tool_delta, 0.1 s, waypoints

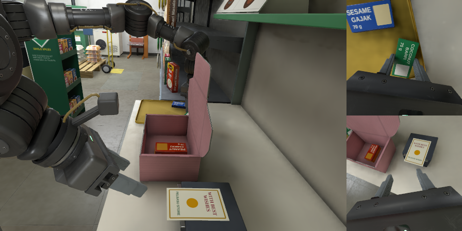R -61 260 276, 57 73 37, 55 0 -83, 63. L 113 371 804, 7 99 13, 87 0 -49, 49. Base. Camera 405, 3 44 90, 100 -6 0

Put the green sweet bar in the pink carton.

R500500499500500500500 L502432464498500513497 B500500500
